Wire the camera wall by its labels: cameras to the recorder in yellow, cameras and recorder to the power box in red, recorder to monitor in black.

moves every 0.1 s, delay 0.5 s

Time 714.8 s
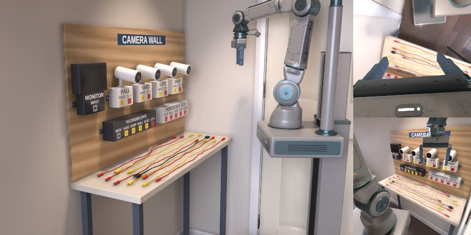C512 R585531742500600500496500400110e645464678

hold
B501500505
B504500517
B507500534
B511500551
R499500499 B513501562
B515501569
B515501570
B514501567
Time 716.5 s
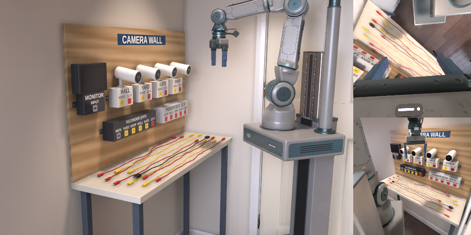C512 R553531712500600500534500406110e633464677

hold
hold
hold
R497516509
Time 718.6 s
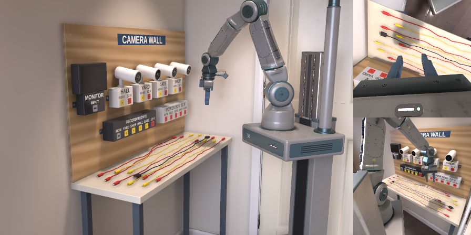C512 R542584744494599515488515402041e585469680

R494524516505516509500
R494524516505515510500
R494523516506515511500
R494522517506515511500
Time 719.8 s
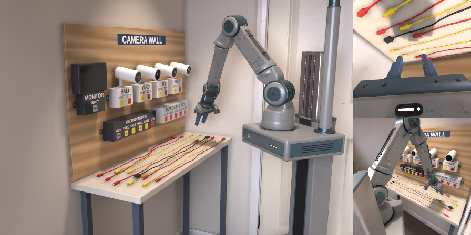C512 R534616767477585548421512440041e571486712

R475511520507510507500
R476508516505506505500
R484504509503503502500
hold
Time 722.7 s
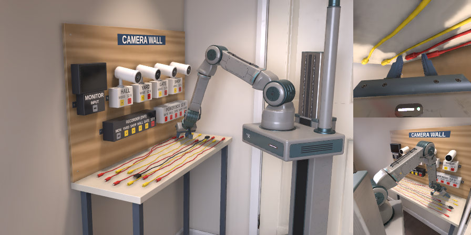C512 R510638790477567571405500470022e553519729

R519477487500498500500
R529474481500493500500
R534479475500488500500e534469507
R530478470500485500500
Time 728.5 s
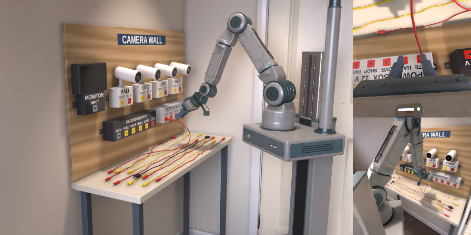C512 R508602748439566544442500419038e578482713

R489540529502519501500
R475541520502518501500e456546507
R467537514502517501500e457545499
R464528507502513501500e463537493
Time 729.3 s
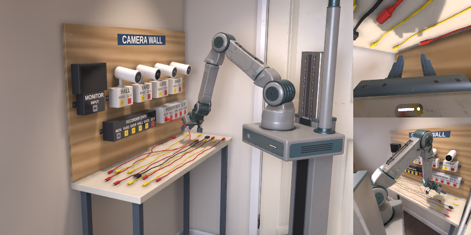C512 R512627778470562573408500461038e557508725

hold
R496506509
R493512518500501500500
R493514519
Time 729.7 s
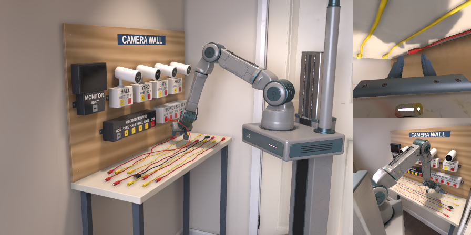C512 R502632779475561575405500468038e549516722

R495511514
R498506507
hold
R500500500
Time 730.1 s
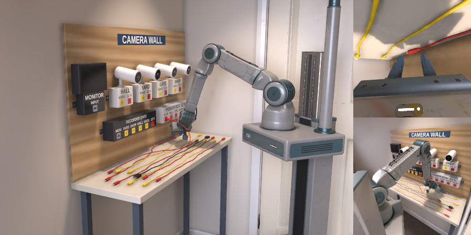C512 R501635782475561575405500468038e548519724

R500500500500500500462
hold
hold
hold
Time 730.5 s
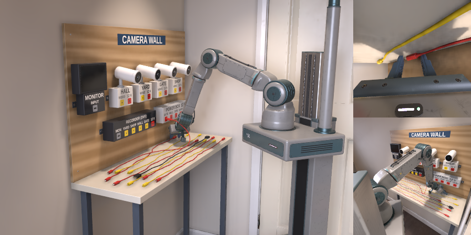C512 R499638786475561575405500469038e548523725

hold
hold
R508490486500499500500
R517481474500497500500
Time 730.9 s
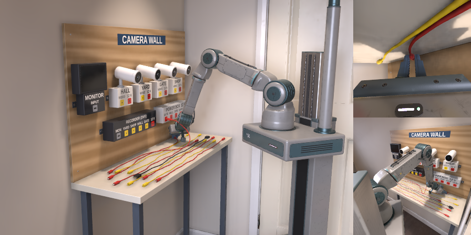C512 R499638786475561575405500469011e548523725

R521475472500491500500e520467499
R522475477500485500500
R522476482500482500500
R521476482500481500500
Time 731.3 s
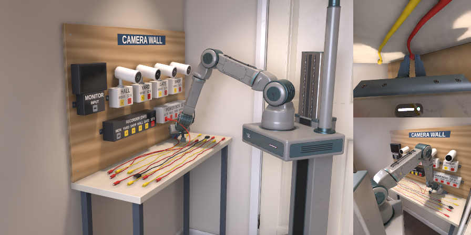C512 R501637784475561575405500468011e548521725

R519477483499481500500
R517478483499481500500
R511477480500481500500
R502475477500481501500
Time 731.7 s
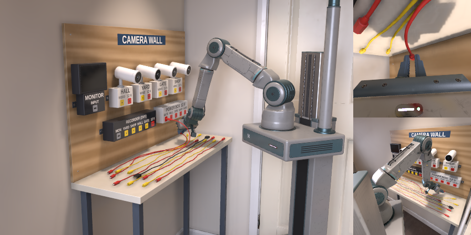C512 R510626774461561569413500451011e558507725

R491474475500481500500
R482475475500482500500
R478478476500486500500
R480481480499490500500e509489491
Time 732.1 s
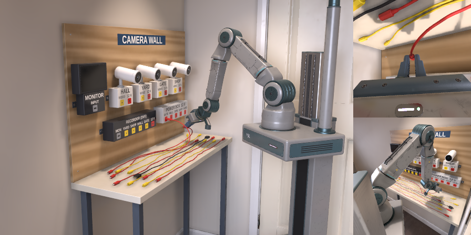C512 R517616766443561556430500428011e572496727

R488489488
R496496496500498500500
hold
hold
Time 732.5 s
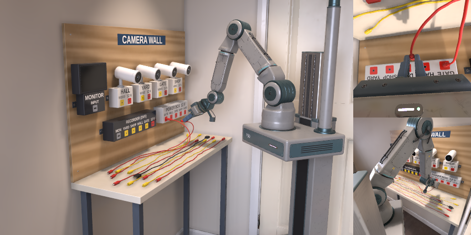C512 R511605755431561540450501413011e580487722

R495498503500501500500
R490497506499502500500
R488498507499503499500
R490499505
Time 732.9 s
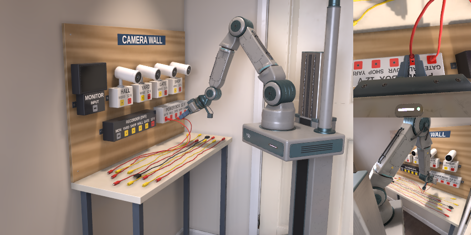C512 R508603752429561536455500411011e581485721

R491500504
R492500504
R492500505
R492500504
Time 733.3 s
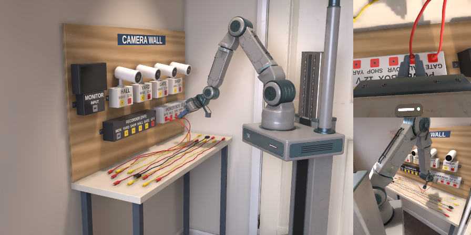C512 R505602754431562537452500412011e580486720

R490499505500501500500
R488499507
R489499506
hold
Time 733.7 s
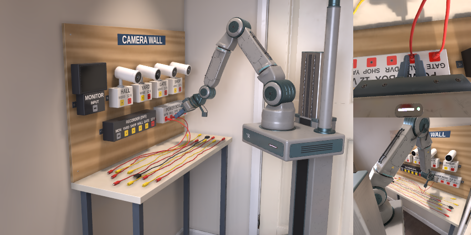C512 R501602756431562537452500412011e578487720

hold
R497499503
R501499501
R502499500
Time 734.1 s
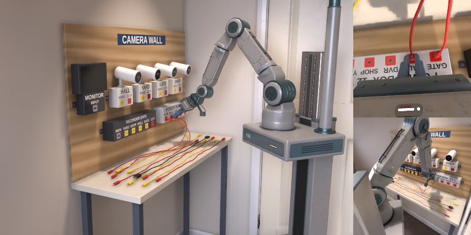C512 R500602756433564537451500413011e577487720

hold
hold
R501499500500500500535
hold
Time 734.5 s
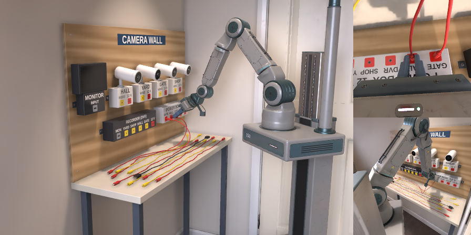C512 R500602756432563538452500413011e577487720

hold
hold
hold
hold
R517495491
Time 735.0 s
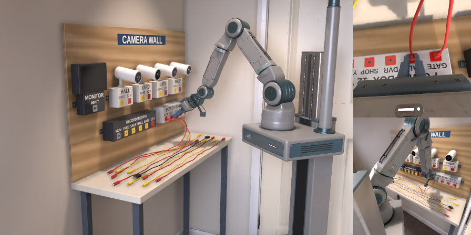C512 R500602757431562538452500413037e577487720

R533490481
R544488473499497499500
R545491469498494496500
R543493467495492493500
R538494465493491490500
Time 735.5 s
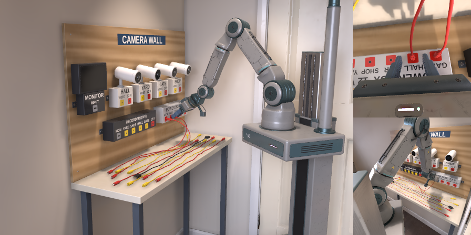C512 R501602756431562538451500413046e579486719

R529495463491490488500
R518495462490490487500e530487483
R503494457493491487500
R490492452497493489500
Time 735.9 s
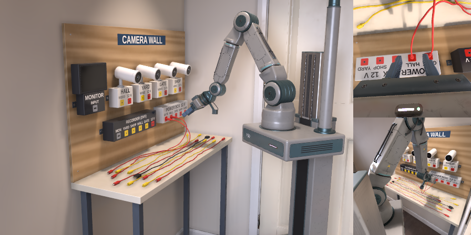C512 R519597745432566533456500410046e591476712

R480493449500493493500
R477495452502494497500e485495471
R476496453503494500500e483497474
R475497451503493502500e483499476
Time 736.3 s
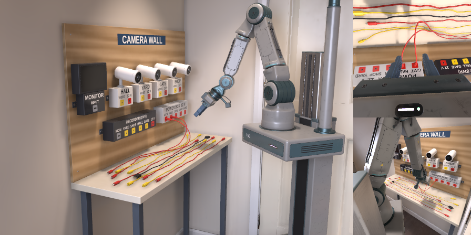C512 R530595729441579515468495405046e602470702

R474498448503492504500e482501479
R474499447502492505500e481503481
R474499448501491505500
R474499447501490504500
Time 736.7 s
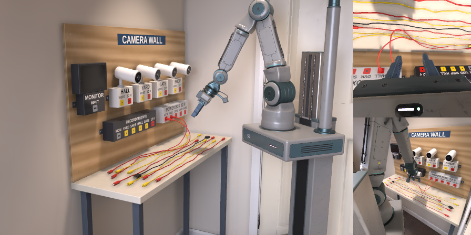C512 R522592708447584511477498403046e596467689

R474500447500491503500
R474500447500491502500
R475499447500490501500
R475499447500490502500
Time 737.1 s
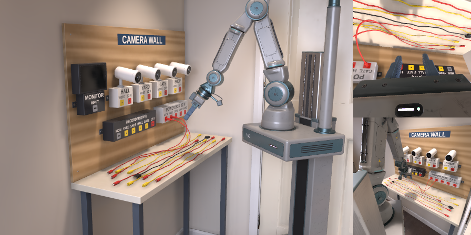C512 R511591685441580507489500401046e588468681

R475499447499491503500
R475500447499491503500
R475499447499491503500
R474500448499491504500
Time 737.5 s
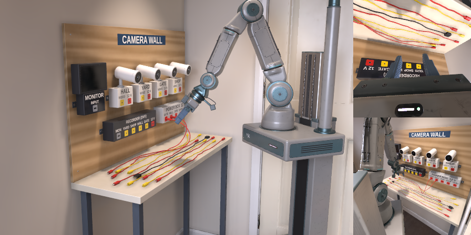C512 R499591663438578499503501400046e580471673

R471506451499491504500
R468513456499492504500
R465524469498492505500
R464534483498492505500
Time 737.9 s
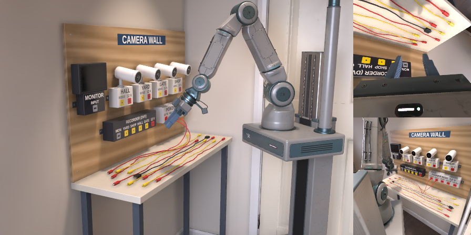C512 R489591639436576490517501401046e572475664

R464541500498493504500
R467543509498494504500e454547535
R467542516498496503500e460548535
R465540520
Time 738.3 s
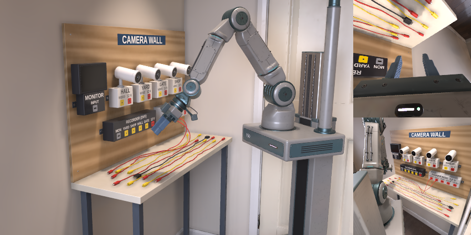C512 R476595619433572481529501404046e559485658

R462536521
R459532523
R460523524
R465515521
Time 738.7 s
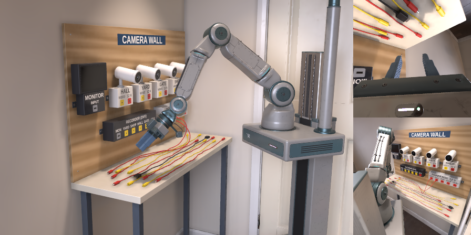C512 R461612619432568473538501407046e539504669

R478507512
R491502505
hold
hold
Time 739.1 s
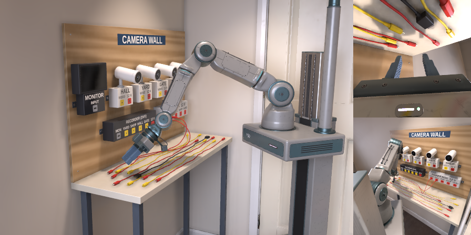C512 R444627628431567472539500408046e530521676

R489507505500502500500
R479514508500503500500
R483519506500503500500
R492518503
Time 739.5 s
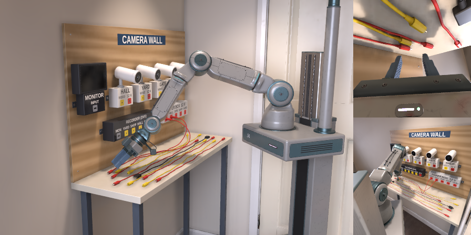C512 R436630632431567472539500408046e528526677

R498511501
hold
hold
R501500499500500500460
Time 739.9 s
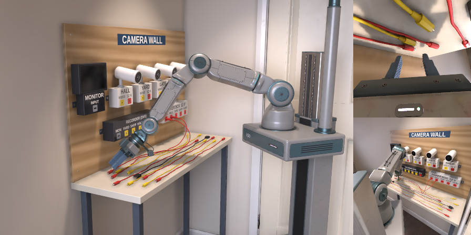C512 R430634634431567474536500407046e526532676

R500500499500500500460
R500500500500500500474
hold
hold
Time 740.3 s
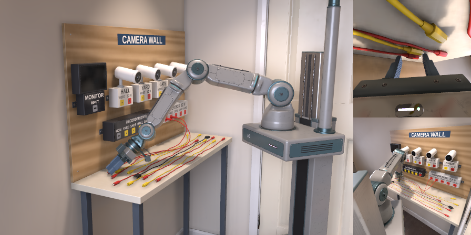C512 R429638635430567474535500406046e525535676

hold
R512488495
R524476491
R536472487
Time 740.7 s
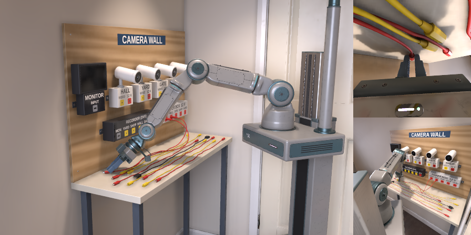C512 R429638635430567474535500406011e525535676

R544478487
R547479495
R547476506499501500500
R543474517496503500500e521467527
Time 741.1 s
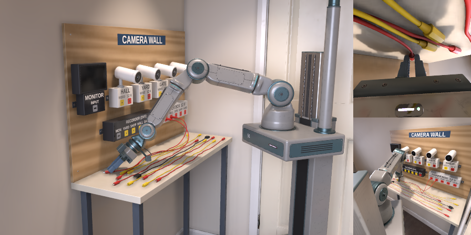C512 R433634633430567474535500406011e527528675

R539474525493505500500
R534474533492507500500
R531474537491508500500
R527475540491509500500
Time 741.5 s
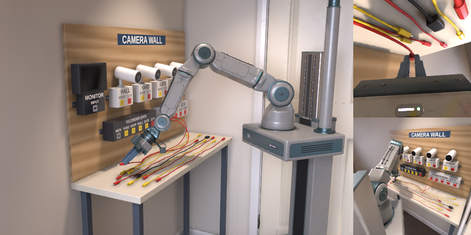C512 R451624630430567474535500406011e535512675

R523476543490509501500
R521476544490509501500
R520476545489510501500e536488543
R520476545489510501500
